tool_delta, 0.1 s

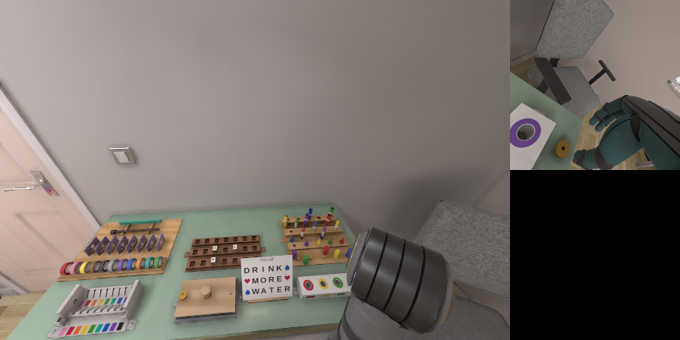R 433 633 249, 0 100 -1, 98 0 -18, 40, tips 13 13 105, 18 65 105, 3 66 105. Base. Camera 723, 0 53 85, 100 0 0

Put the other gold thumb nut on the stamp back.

R500500537500500500501t500500500i500500500m500500500
